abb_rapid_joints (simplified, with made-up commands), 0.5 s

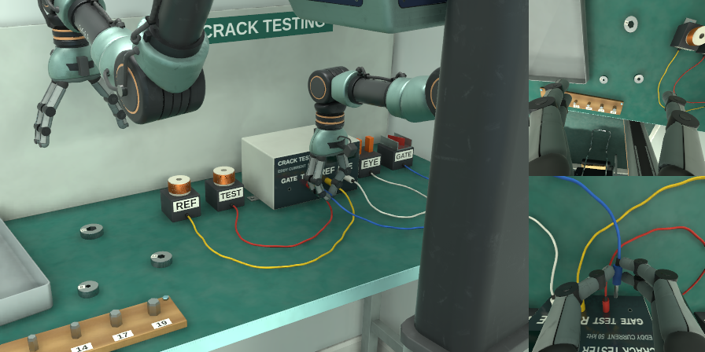R joints 4 3 82 3 -87 -86, 433 -257 75, -2 0 -100, 8 100 0, 7, tips 0 -12 143, 12 12 145, -12 13 145. L joints 31 -3 81 -3 -112 91, 569 215 279, 0 0 -100, 0 -100 0, 126, tips 0 75 145, 12 -74 147, -12 -74 147. Torso joints 930. Base. Camera -446 597 616, 73 -57 -38, -61 -79 0
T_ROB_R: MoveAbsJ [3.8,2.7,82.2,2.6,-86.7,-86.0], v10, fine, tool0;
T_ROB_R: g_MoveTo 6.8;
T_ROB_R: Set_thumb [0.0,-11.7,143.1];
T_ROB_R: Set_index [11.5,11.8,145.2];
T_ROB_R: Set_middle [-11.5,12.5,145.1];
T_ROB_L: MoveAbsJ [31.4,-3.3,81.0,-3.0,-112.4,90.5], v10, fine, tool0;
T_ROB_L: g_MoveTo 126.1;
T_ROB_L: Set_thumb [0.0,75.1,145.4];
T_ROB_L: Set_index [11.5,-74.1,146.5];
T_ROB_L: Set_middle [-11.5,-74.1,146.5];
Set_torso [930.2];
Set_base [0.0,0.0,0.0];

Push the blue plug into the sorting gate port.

T_ROB_R: MoveAbsJ [14.2,-0.7,65.8,-0.5,-81.2,-88.3], v150, fine, tool0;
T_ROB_R: g_MoveTo 0.0;
T_ROB_R: Set_thumb [0.0,2.3,136.7];
T_ROB_R: Set_index [11.5,0.8,140.8];
T_ROB_R: Set_middle [-11.5,0.5,140.7];
T_ROB_L: MoveAbsJ [31.2,-3.3,81.4,-3.0,-112.5,90.5], v10, fine, tool0;
